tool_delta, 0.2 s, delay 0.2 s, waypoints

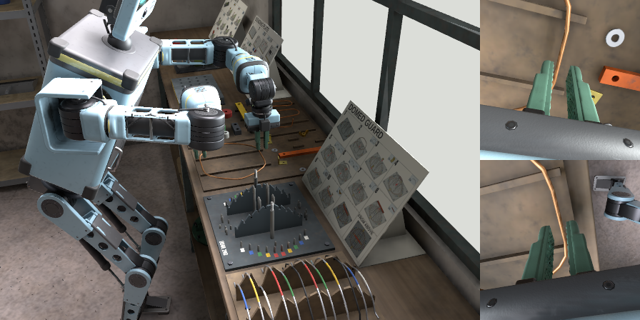R -165 813 1381, 0 100 0, -97 0 -24, 16. L 45 815 1431, -1 100 0, 97 1 24, 16. Base. Camera 868, -2 52 85, 100 4 0

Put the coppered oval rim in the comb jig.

R499500526500500500500 L498499524500499499500 B500500500
